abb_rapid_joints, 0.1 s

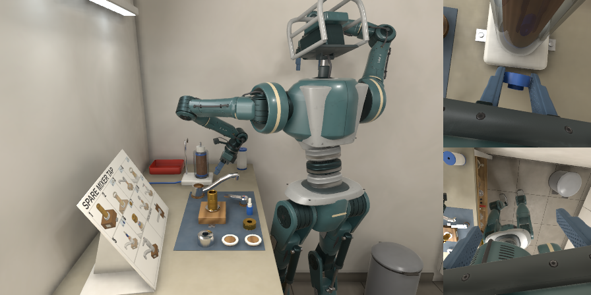R joints 158 33 -113 96 -34 104 -122, 320 -146 533, 0 0 -100, 0 -100 0, 110. L joints 89 49 -126 123 -130 87 -31, 375 301 58, 22 47 -85, 90 -44 -1, 36. Torso joints 481. Base. Camera -826 674 570, 91 -30 -30, -32 -95 -2
T_ROB_R: MoveAbsJ [158.2,33.1,-113.2,95.9,-34.0,103.8,-122.2], vmax, fine, tool0;
T_ROB_R: g_MoveTo 110.0;
T_ROB_L: MoveAbsJ [89.0,48.8,-125.9,122.7,-130.1,87.2,-30.6], vmax, fine, tool0;
T_ROB_L: g_MoveTo 35.7;
Set_torso [481.4];
Set_base [0.0,0.0,0.0];

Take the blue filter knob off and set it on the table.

T_ROB_L: MoveAbsJ [86.8,42.7,-124.4,124.9,-130.0,89.9,-27.6], vmax, fine, tool0;
T_ROB_L: g_MoveTo 0.0;
Set_base [-0.2,-0.1,0.0];
